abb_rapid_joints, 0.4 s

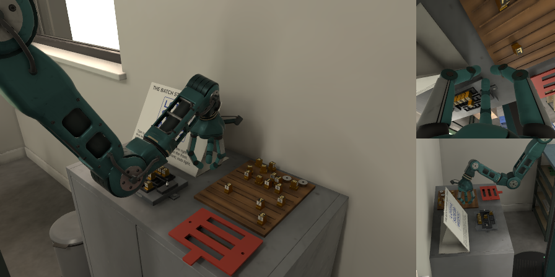R joints -13 21 102 20 -89 153, 510 137 973, -2 -1 -100, -69 -72 2, 22, tips 0 -19 152, 17 10 152, -17 10 153. Torso joints 764. Base. Camera 89 -520 1426, 49 76 -43, 84 -54 0
MoveAbsJ [-13.0,21.3,101.5,20.1,-89.2,153.0], vmax, fine, tool0;
g_MoveTo 22.4;
Set_thumb [0.0,-19.3,152.3];
Set_index [16.6,9.6,152.4];
Set_middle [-17.4,10.0,152.7];
Set_torso [763.9];
Set_base [0.0,0.0,0.0];

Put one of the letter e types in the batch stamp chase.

MoveAbsJ [-6.8,36.8,72.7,23.9,-77.7,142.8], vmax, fine, tool0;
g_MoveTo 22.2;
Set_thumb [0.0,-19.2,151.5];
Set_index [16.8,10.0,152.6];
Set_middle [-17.0,10.4,152.7];
Set_base [-0.2,0.0,0.0];
